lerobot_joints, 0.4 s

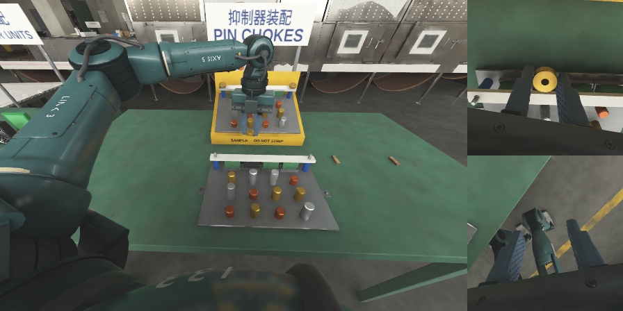R joints 138 70 -104 113 -63 112 63, 341 -330 1054, 0 0 -100, -30 -96 1, 50. L joints 111 30 -101 81 -72 93 60, 520 149 962, 0 0 -100, 18 -98 0, 27. Torso joints 280. Base. Head 23 40. Camera 108 33 1218, 71 30 -64, 39 -92 0
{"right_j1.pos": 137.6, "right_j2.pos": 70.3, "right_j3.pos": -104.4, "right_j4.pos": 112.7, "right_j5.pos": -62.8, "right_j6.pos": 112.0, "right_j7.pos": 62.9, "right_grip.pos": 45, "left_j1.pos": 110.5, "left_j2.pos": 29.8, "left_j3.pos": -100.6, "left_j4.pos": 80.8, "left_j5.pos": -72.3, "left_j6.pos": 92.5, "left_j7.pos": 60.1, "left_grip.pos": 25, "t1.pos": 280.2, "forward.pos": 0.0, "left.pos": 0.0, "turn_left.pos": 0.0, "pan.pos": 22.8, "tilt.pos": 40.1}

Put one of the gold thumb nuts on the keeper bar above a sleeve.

{"right_j1.pos": 137.6, "right_j2.pos": 70.4, "right_j3.pos": -104.4, "right_j4.pos": 112.7, "right_j5.pos": -62.8, "right_j6.pos": 112.0, "right_j7.pos": 62.9, "right_grip.pos": 45, "left_j1.pos": 110.1, "left_j2.pos": 14.5, "left_j3.pos": -98.0, "left_j4.pos": 70.9, "left_j5.pos": -70.6, "left_j6.pos": 93.7, "left_j7.pos": 63.1, "left_grip.pos": 0, "t1.pos": 280.1, "forward.pos": 0.1, "left.pos": -0.1, "turn_left.pos": 0.0, "pan.pos": 22.8, "tilt.pos": 40.1}
